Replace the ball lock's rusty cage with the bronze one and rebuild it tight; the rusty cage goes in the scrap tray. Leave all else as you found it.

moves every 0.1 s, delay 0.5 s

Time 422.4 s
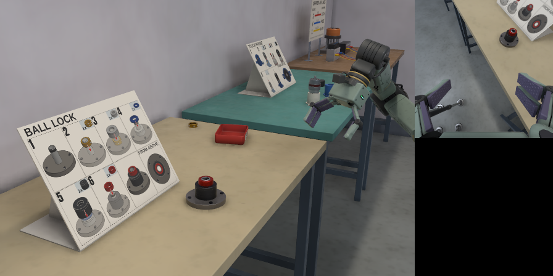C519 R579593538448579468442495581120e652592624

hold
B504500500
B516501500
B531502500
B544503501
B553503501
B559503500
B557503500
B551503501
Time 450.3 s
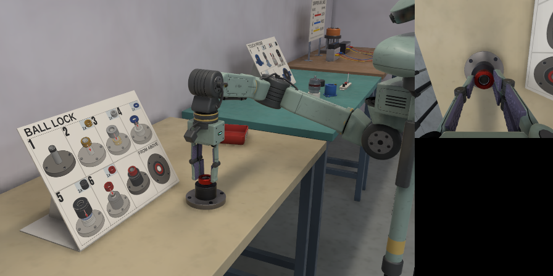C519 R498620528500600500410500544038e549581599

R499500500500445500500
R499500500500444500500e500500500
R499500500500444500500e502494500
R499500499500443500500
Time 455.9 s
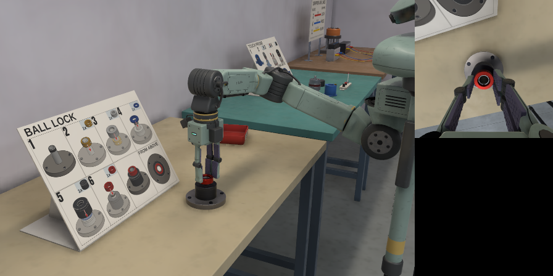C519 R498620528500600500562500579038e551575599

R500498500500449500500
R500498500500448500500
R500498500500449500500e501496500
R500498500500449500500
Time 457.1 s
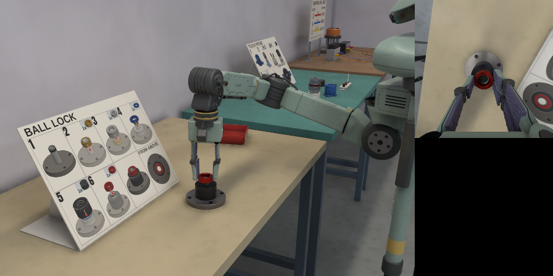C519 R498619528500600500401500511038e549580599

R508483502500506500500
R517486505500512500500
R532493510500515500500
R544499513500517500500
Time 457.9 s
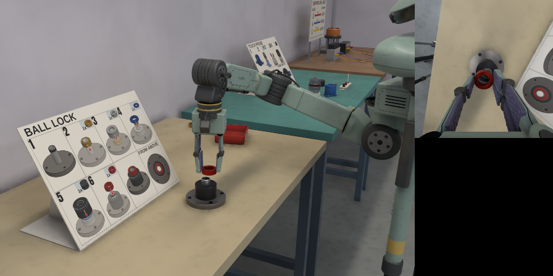C519 R501613529500600500402500518038e551577601

R507538502500515499500
R502532500500512500500
R500523500500507500500
R500515500500503500500
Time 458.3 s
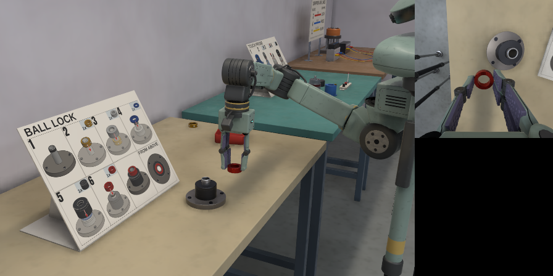C519 R520615535499600500409499542038e560575613

R500506500
hold
hold
R500501500500500500515
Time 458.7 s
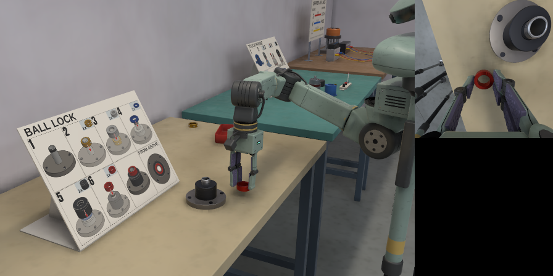C519 R524630536500600500421500562038e561579617

R500501500500500500510
hold
hold
R500495500
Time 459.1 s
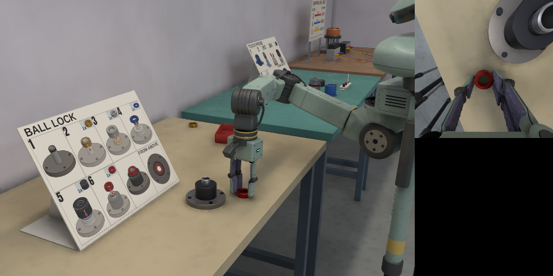C519 R524634536500600500423500564038e561580618

R500487500
R499475500499501501500
R497463500499502502500
R494463498498505504529
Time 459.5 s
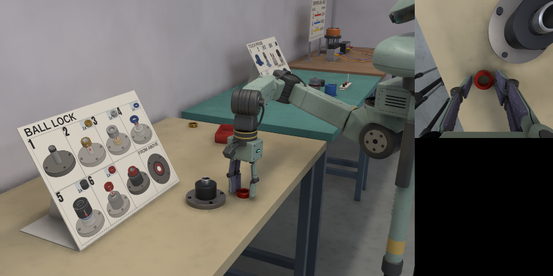C519 R524634536500600500423500564048e561580618

R488473496495509507500
R483485495493511510500
R482493495493512511500
R483496494493513512500
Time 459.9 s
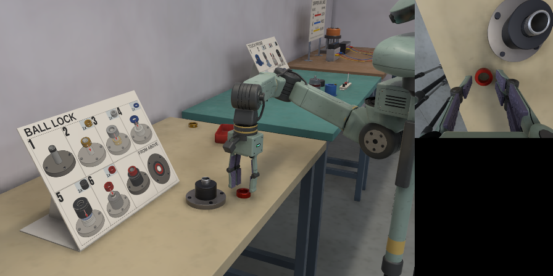C519 R524628536499600500423500564048e562578618

R483498495493513512500
R482498495492513512500
R483498495492512511500
R483498495493512511500e502505505
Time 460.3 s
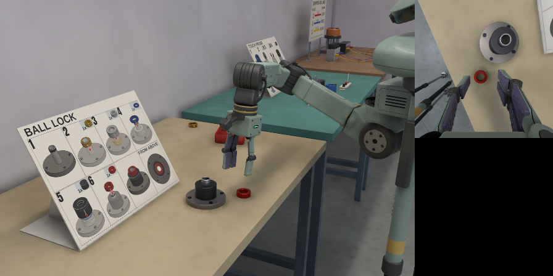C519 R519617535489599494431497573060e565573618

R483499495493512512500e496514503
R482502495493513512500e494517503
R482507495493513512500
R486515496494510510500
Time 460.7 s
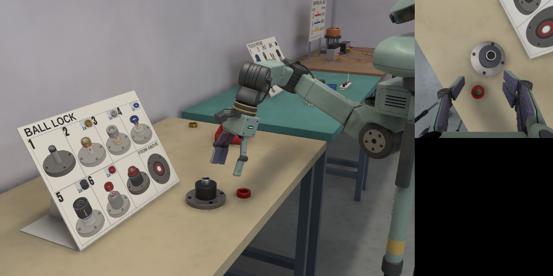C519 R512615532471595488447495585077e567572620

R492524497496506506500
R497526499498503503490
R499521500
R500513500500500500473
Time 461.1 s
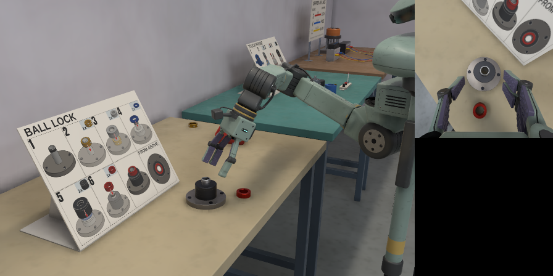C519 R504615530453587485465497594077e567576622

R500507501
hold
hold
R500496500
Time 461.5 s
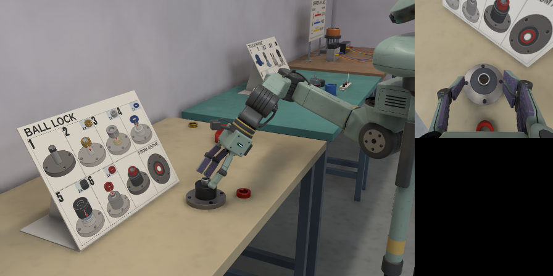C519 R500624529443581486475500597076e565580623

R500490500
R500481500
R500475501
R500473500
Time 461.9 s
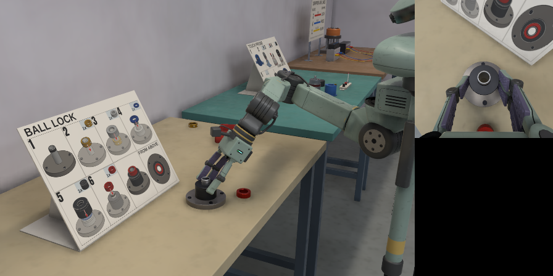C519 R500627529443581486475500597058e565582623

R500474497
R498478487500498500500
R497483473500495500500
R495493459500492500500
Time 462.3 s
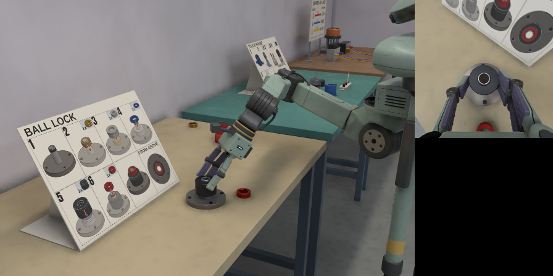C519 R500623529443581486475500597058e565580623

R494500450500491501500
R494505446500490501500
R494509448499490501500
R495522460499492500500
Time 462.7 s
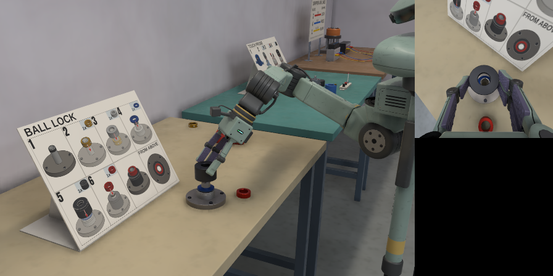C519 R500612527444581485474500597058e565575620

R497533475499495500500
R499532488
R500523497
R501512500
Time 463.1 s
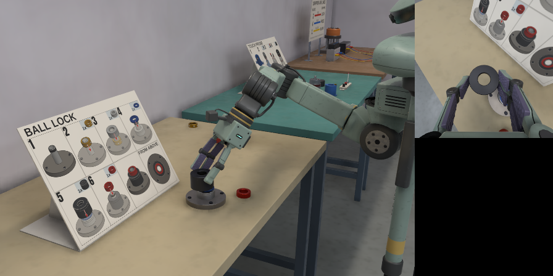C519 R498611507446581479462499592057e556573606

hold
hold
hold
R500506500
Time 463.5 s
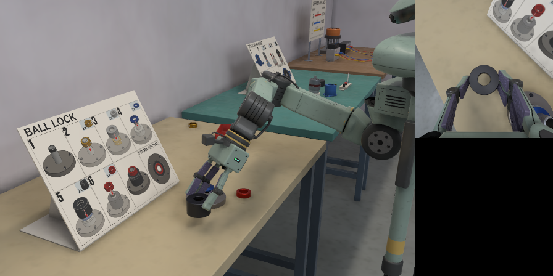C519 R496622495448581474455500589057e549579599

R500512500
R500512500
R500510500
hold
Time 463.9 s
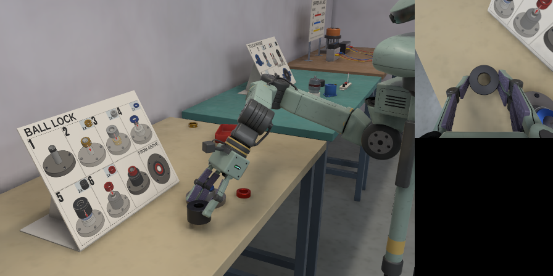C519 R496625495448581473455500589057e549580599

hold
R500501500
hold
R500501500500500500515
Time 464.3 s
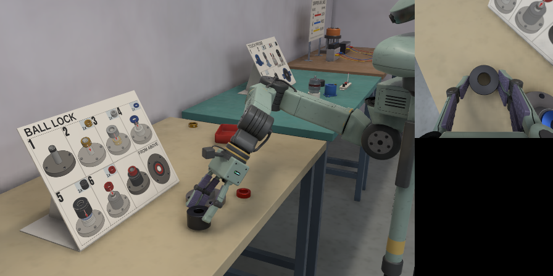C519 R496629495448581473455500589057e549582599

R500501500500500500510
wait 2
R500498500
R500491500
R500481501
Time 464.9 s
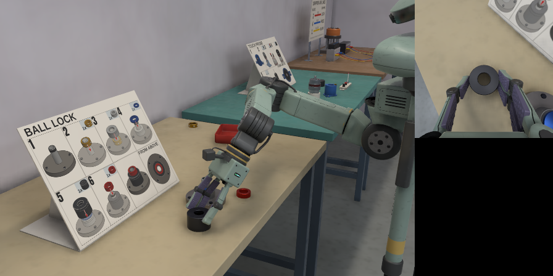C519 R496630495447581474455500589058e548582599

R500468504
R501462510500502500500
R504469527501505499500
R505485544501508499500e518495529
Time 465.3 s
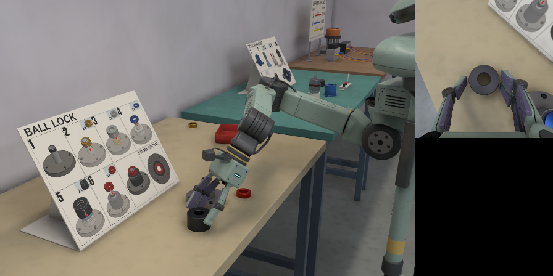C519 R496630495448581474455500589068e548582599

R506495554500510498500
R506501554500510498500
R506509550501509498500
R505519542501508499500
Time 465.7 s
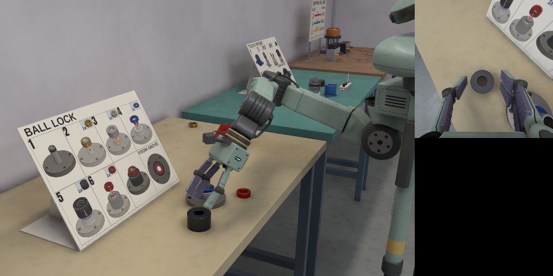C519 R496618497447581474456500590068e551577600

R503528526501505499500
R501532509501502499491
R500527501
R500518500500500500473
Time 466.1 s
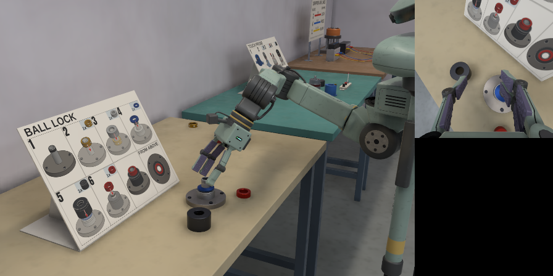C519 R499614517446582481468500595068e560576614

R500509500
R500504500
hold
hold
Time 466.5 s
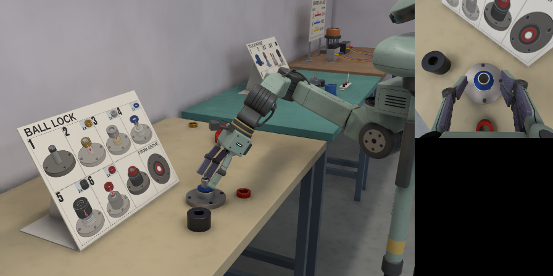C519 R500625529446583486475500597067e565580622

R500496500
R500490500
R500481500
R500474500
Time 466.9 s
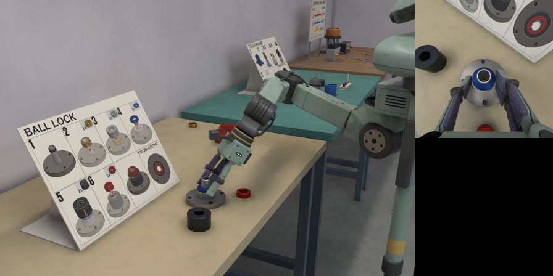C519 R500629529446583486475500597049e565582622

R500472500
R500474501
R504478510500502500500
R509483522500505500500
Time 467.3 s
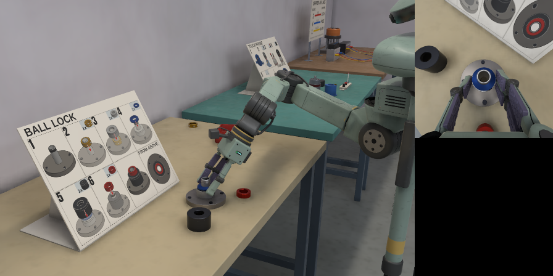C519 R500628529446583486475500597048e565581622

R514491535500508501500
R517499544500509500500
R518507545500509500500
R517514541500509500500e529512524
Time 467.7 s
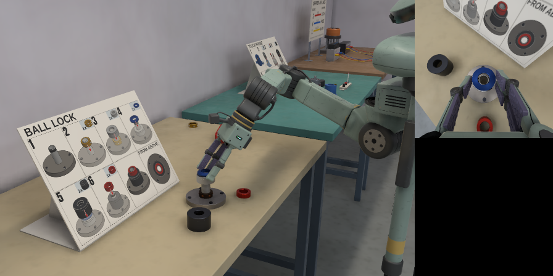C519 R500617529446583486475500597048e566576621

R512525531501507500500
R506532517501504499500
R503529507
R502521502
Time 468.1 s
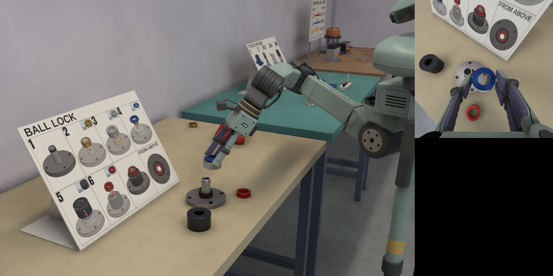C519 R506612543444583492485500599048e576575630

R500510500
hold
hold
hold
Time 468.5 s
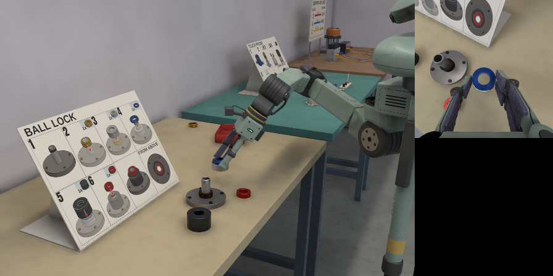C519 R511622556444583497495499600048e585581638

hold
R501505500
R501511500
R500513500
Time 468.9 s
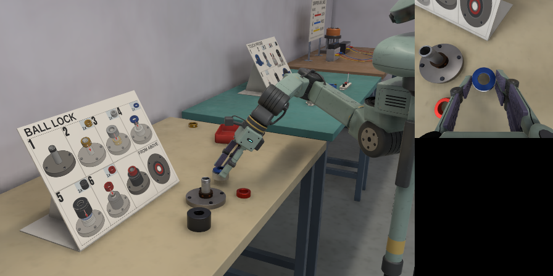C519 R511628556444583498495499600048e585583639

R500510500
hold
hold
hold
R500501500500500500514
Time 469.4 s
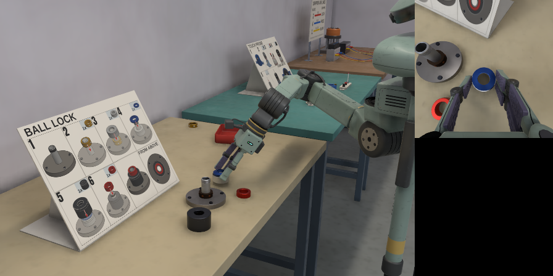C519 R511631556444583498495499600048e585584639

R500501500500500500510
hold
hold
R500498500
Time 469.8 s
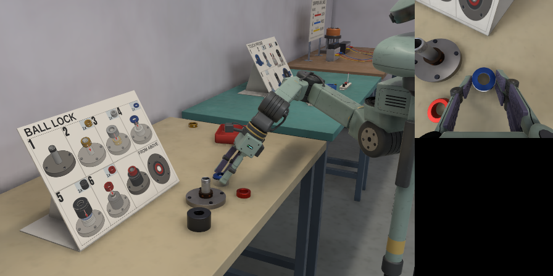C519 R511633556444583498495499600048e585585639

R500491500
R500482500
R499469499
R498460495500499500503
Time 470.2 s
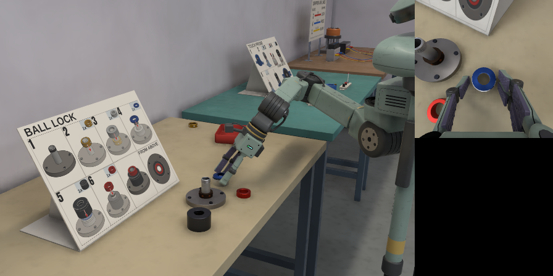C519 R511633556444583498495499600058e585585639

R492465481500496501503
R485475466499493501497
R480488456499491501500
R479498452500490501500
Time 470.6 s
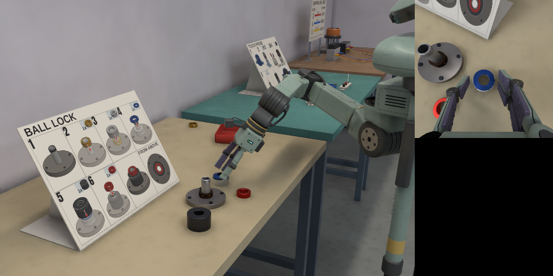C519 R511627556444583498495499600058e585583639

R481510456500491502500
R484520463500492502500
R490528478499495501500
R496531493499498501492
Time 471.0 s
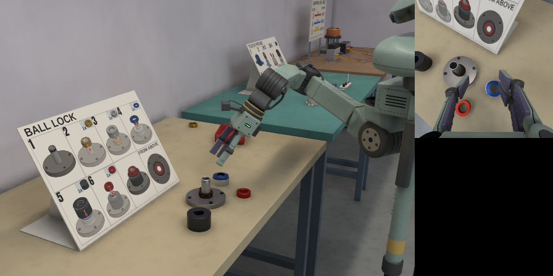C519 R507614546444582493488500599058e580577634

R500526500
R501518501500500500473
R501510500500500500500
hold
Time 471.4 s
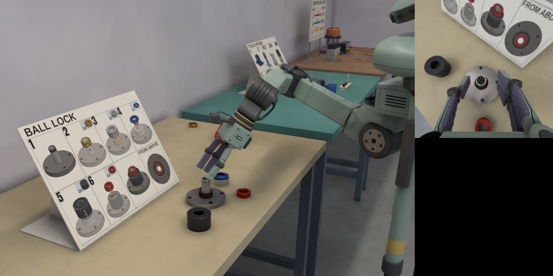C519 R499619529444582487476499597056e567577622

R500502500
hold
hold
R500496500
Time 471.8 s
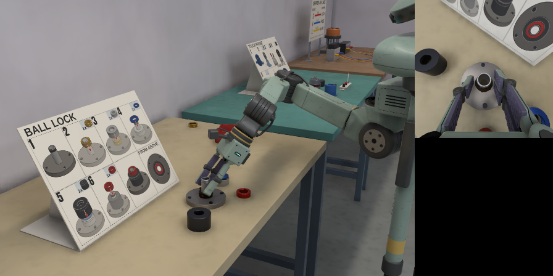C519 R499629528444581486475500597038e565581622

R500489500
R500479500
R500473500
R500470500
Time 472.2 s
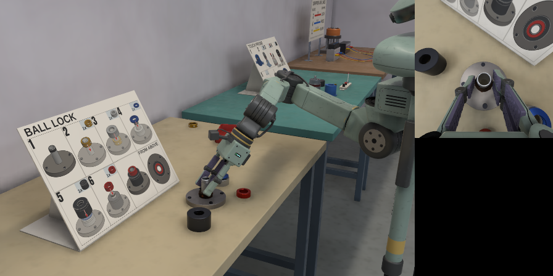C519 R499629528443581486475500597036e565582622

R500471502
R502477512500501500500
R504483525500503500500e516499515
R507492539500505500500e524506524
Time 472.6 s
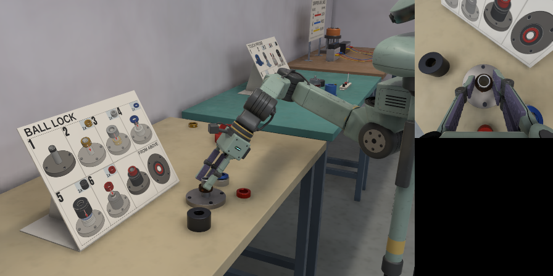C519 R499623529444581485475500597036e565580622

R508500548500506500500
R509503552500506500500
R509503552500507500500
R509503553501507500500
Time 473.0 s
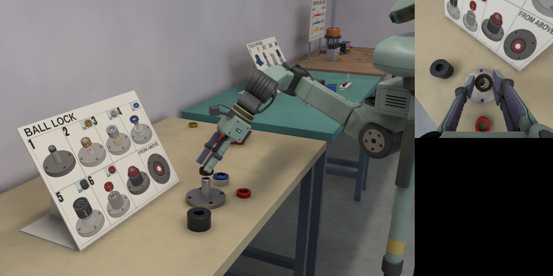C519 R500612532443581486476500597036e568575622

R509502552501506500500
R509502552500507499500
R509503553500507499500
R509503552500506500500
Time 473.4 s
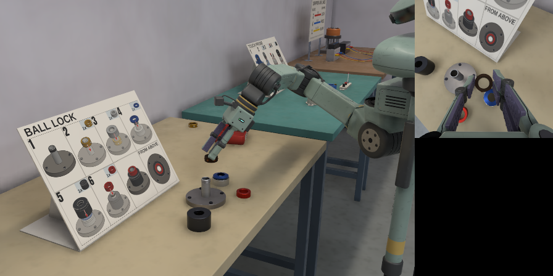C519 R503612552442581491485500599036e580578634

R509503552501507500500
R509502553501507500500
R509502552500507500500
R509503553500507500500e532516507
